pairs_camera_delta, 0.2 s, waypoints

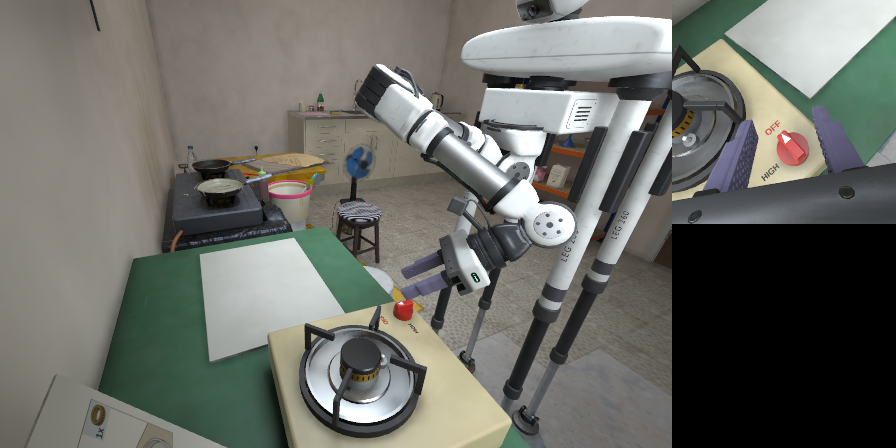R 130 102 531, -80 45 40, 20 -43 88, 49. Base. Camera 471, 3 -90 -44

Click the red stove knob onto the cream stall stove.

position x=+7 y=-44 z=-15 rotation rx=-0.4 ry=-0.1 rz=+0.2 | base forward=+0 left=+0 turn_left=+0.0
